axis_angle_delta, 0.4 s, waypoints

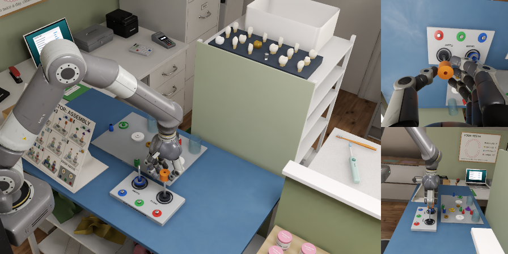R 469 -323 162, 1 3 -100, 15 99 3, 33, tips 0 -27 176, 30 21 177, 0 29 179, -30 21 177. Base. Camera -502 -842 1274, 71 31 -63, 44 -90 4

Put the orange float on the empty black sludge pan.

position: -0.1 -0.1 -4.4; rotation: 0.71 -0.70 -0.03 0.7; gripper: 1.8; thumb: 0.0 0.7 -0.2; index: 0.0 0.0 0.0; middle: 0.0 -1.3 -0.3; ring: 0.0 0.0 0.0
base: 0.0 0.0 0.0
